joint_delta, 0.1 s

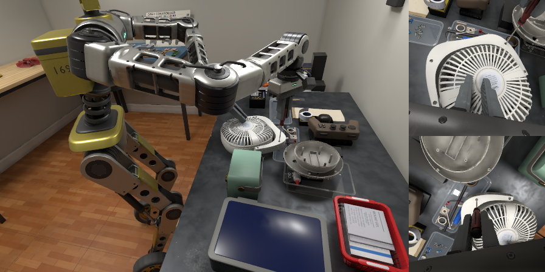R joints 74 36 -70 71 -105 97 105, 543 -245 901, -2 0 -100, -95 -30 2, 14. L joints 83 1 -112 94 34 -59 -91, 456 -128 844, 59 -34 -73, -49 -87 1, 16. Torso joints 395. Base. Camera 184 -796 1271, 15 81 -57, 97 -24 -8

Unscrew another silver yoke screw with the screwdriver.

R489493521491487510797486 L495496494489508505494501 B500500500
